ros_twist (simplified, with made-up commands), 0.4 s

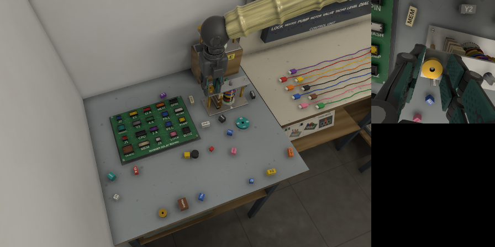R 780 -253 944, -1 0 -100, -49 -87 0, 31. Base. Camera 396 245 1679, 39 -38 -84, -71 -70 -2

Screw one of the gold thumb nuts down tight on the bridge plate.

twist: {linear: {x: 0.000, y: 0.000, z: 0.000}, angular: {x: 0.00, y: 0.00, z: 0.05}}
gripper: {position: 0.015}
cmd_vel: {linear: {x: 0.000, y: 0.000}, angular: {z: 0.000}}
